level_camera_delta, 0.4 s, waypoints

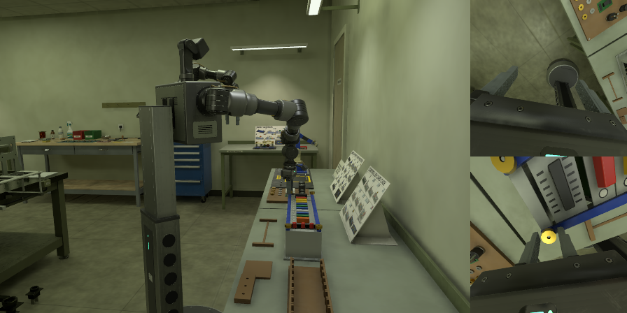R 279 467 1859, 0 100 0, -39 0 -92, 34. L -20 127 2283, 0 100 0, 54 0 -84, 110. Base. Camera 605, 0 15 99, 100 2 0

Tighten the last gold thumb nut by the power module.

R500499500500393500500 L500500500 B500500500
